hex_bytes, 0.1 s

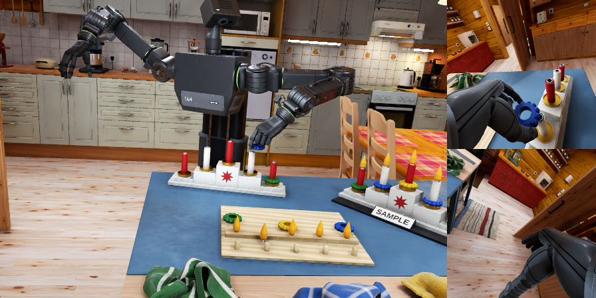R -481 144 1354, 0 100 0, -42 0 -91, 81, tips 13 -10 103, 18 89 104, 3 90 105, -11 90 102, -24 88 86. L 131 317 1227, -27 92 28, 72 0 69, 32, tips 13 -9 104, 12 -68 105, 5 -38 53, -9 -35 47, -18 -35 43. Base. Camera 480, 2 26 96, 100 -7 0

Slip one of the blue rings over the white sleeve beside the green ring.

7FC8008018008008000008008008008008008008008008008008008008008008007FE8038347F67FE813CB0800800800800800800800800800800800800800800800800800800
